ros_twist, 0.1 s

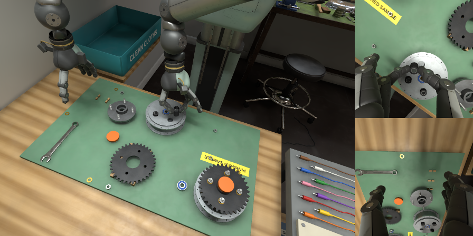R 467 -391 145, 0 0 -100, -100 -10 0, 126, tips 0 -74 145, 23 72 147, 0 72 147, -23 72 147. L 402 -51 111, 19 20 -96, 55 -83 -7, 13, tips 0 17 144, 23 -79 145, 0 -14 146, -23 -86 142. Base. Camera 869 65 626, -64 -15 -76, -34 94 10

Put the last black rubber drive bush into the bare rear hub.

right_twist: {linear: {x: 0.000, y: 0.000, z: 0.000}, angular: {x: 0.00, y: 0.00, z: 0.00}}
right_gripper: {position: 0.126}
right_thumb: {thumb_x: 0.000, thumb_y: 0.000, thumb_z: 0.000}
right_index: {index_x: 0.000, index_y: 0.000, index_z: 0.000}
right_middle: {middle_x: 0.000, middle_y: 0.000, middle_z: 0.000}
right_ring: {ring_x: 0.000, ring_y: 0.000, ring_z: 0.000}
left_twist: {linear: {x: 0.023, y: -0.040, z: -0.040}, angular: {x: 0.03, y: -0.09, z: 0.07}}
left_gripper: {position: 0.000}
left_thumb: {thumb_x: 0.000, thumb_y: 0.000, thumb_z: 0.000}
left_index: {index_x: 0.000, index_y: 0.000, index_z: 0.000}
left_middle: {middle_x: 0.000, middle_y: 0.000, middle_z: 0.000}
left_ring: {ring_x: 0.000, ring_y: 0.000, ring_z: 0.000}
cmd_vel: {linear: {x: 0.000, y: 0.000}, angular: {z: 0.00}}
